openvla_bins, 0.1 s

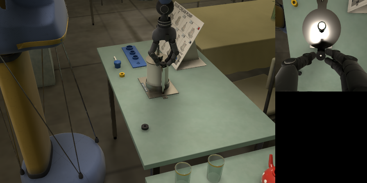R 123 -145 1465, 2 83 55, 97 -15 18, 27, tips 0 -28 178, 15 21 178, -15 22 178. Base. Camera 876, -3 -83 -55

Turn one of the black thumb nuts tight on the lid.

128 127 127 127 99 109 58 128 128 128 128 128 128 128 128 128 128 128 128
